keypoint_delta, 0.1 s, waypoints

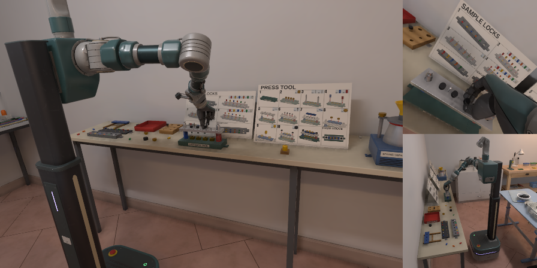R -13 351 1202, -2 100 5, 42 -3 90, 8, tips 14 34 125, 25 58 127, 6 57 125, -10 43 56, -22 41 51. Base. Camera 457, -2 31 95, 100 8 0

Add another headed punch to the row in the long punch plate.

R500501500498500496502500504t500499500i500502500m500501500r500500500l500500500
